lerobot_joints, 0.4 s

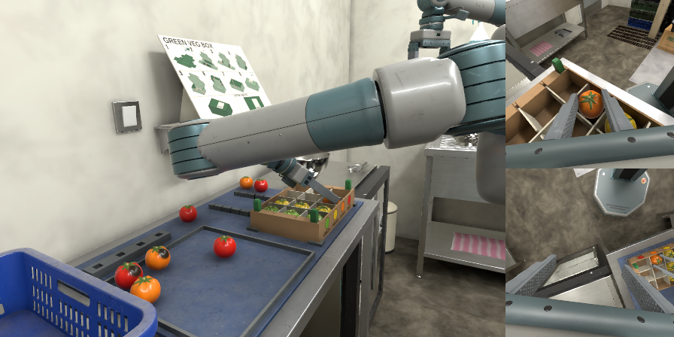R joints 124 49 -93 112 -61 102 -114, 490 -255 380, 0 0 -100, 0 100 0, 128. L joints 74 49 -90 103 -56 53 -69, 534 91 74, -19 -75 -63, -97 25 0, 46. Torso joints 773. Base. Camera -190 709 405, 87 -43 -24, -45 -89 -5
{"right_j1.pos": 123.7, "right_j2.pos": 48.9, "right_j3.pos": -93.2, "right_j4.pos": 112.3, "right_j5.pos": -60.8, "right_j6.pos": 101.8, "right_j7.pos": -114.1, "right_grip.pos": 100, "left_j1.pos": 73.8, "left_j2.pos": 48.6, "left_j3.pos": -90.0, "left_j4.pos": 102.9, "left_j5.pos": -55.8, "left_j6.pos": 52.6, "left_j7.pos": -69.4, "left_grip.pos": 36, "t1.pos": 772.6, "forward.pos": 0.0, "left.pos": 0.0, "turn_left.pos": 0.0}

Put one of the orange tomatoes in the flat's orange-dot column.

{"right_j1.pos": 123.7, "right_j2.pos": 48.9, "right_j3.pos": -93.2, "right_j4.pos": 112.4, "right_j5.pos": -60.8, "right_j6.pos": 101.8, "right_j7.pos": -114.1, "right_grip.pos": 100, "left_j1.pos": 73.8, "left_j2.pos": 48.6, "left_j3.pos": -90.0, "left_j4.pos": 102.9, "left_j5.pos": -55.8, "left_j6.pos": 52.6, "left_j7.pos": -69.3, "left_grip.pos": 48, "t1.pos": 772.7, "forward.pos": 0.1, "left.pos": -0.1, "turn_left.pos": 0.0}
